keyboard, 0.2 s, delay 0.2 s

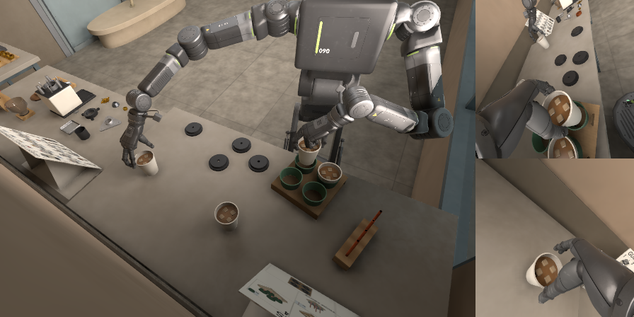R -451 741 637, 0 100 0, -53 0 -85, 96, tips 15 -10 124, 24 103 125, 6 103 126, -10 40 66, -22 39 60. L 197 679 587, 0 100 0, 100 0 -3, 72, tips 15 -5 125, 24 -92 125, 6 -91 125, -10 -43 56, -22 -41 51. Base. Camera 847, -7 78 62, 100 9 0

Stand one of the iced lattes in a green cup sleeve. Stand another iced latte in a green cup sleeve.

R> f1 L> f24 w1 x15
